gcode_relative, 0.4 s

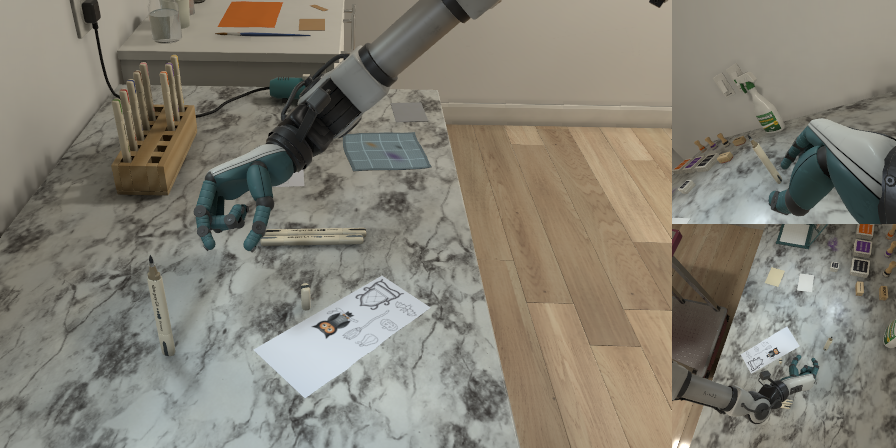R 1005 -180 107, 0 86 -51, 100 0 0, 20, tips 15 23 124, 15 71 125, 6 44 74, -10 40 66. Camera 858 467 575, 3 -83 -56, -100 -3 0

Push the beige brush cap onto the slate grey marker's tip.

G91 G1 X-34.5 Y-21.1 Z-9.2 A-6.8 B0.2 C4.5 S13.5
M100 (thumb) 0.1 4.3 0.6
M100 (index) 0.1 -1.1 0.7
M100 (middle) 0.6 -0.2 0.0
